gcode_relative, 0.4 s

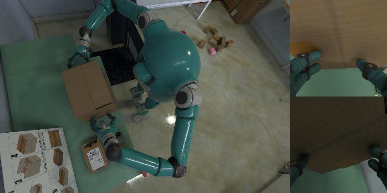R 464 -161 163, 42 86 -29, 66 -6 75, 101, tips 0 -60 145, 12 58 146, -12 58 146. L 435 146 159, 3 -79 -62, -100 -3 0, 59, tips 0 39 146, 12 -36 147, -12 -38 147. Base. Camera 416 304 931, -31 -23 -92, -90 39 21

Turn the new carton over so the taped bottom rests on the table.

T1 G91 G1 X1.3 Y-1.3 Z-14.4 A-1.0 B21.1 C-1.4 S98.7
T1 M100 (thumb) 0.0 1.1 -0.3
T2 G91 G1 X0.4 Y-1.5 Z-16.0 A0.0 B0.0 C0.0 S61.7
T2 M100 (index) 0.0 -1.3 -0.1
